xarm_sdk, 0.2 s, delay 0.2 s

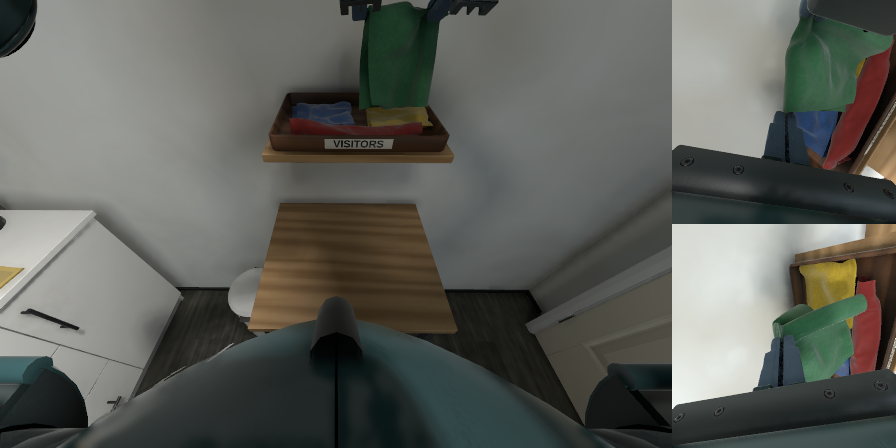R 565 -148 564, 80 9 -60, -60 -3 -80, 2. L 559 -33 566, 79 -9 -60, -61 -4 -80, 1. Base. Head 0 48. Camera 108 0 596, 67 0 -74, 0 -100 0
right.set_servo_cartesian([564.6, -148.1, 564.2, -126.9, 1.5, -84.9])
right.set_gripper_position(17)
left.set_servo_cartesian([559.4, -32.7, 565.9, -127.1, -4.8, -92.9])
left.set_gripper_position(11)
base.move(0.0, 0.0, 0.0)
head.move(0.1, 48.0)

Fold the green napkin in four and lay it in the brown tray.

right.set_servo_cartesian([628.2, -151.0, 553.2, -123.9, 2.6, -85.8])
right.set_gripper_position(24)
left.set_servo_cartesian([627.4, -35.5, 553.9, -124.2, -3.6, -94.1])
left.set_gripper_position(20)
base.move(-0.2, -0.1, 0.0)
head.move(0.2, 47.9)
